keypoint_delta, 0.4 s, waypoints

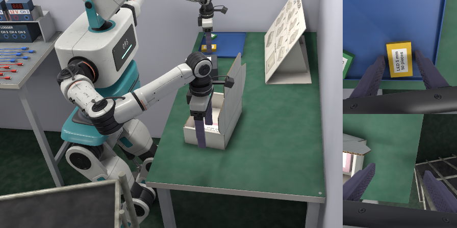R 0 929 1075, 0 100 0, -26 0 -97, 100. L 58 1098 1916, 0 100 0, -6 0 -100, 63. Base. Camera 1118, -7 61 79, 99 12 0

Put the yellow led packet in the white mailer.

R500500500500501499499500500 L500503500502500520500500479 B500500500
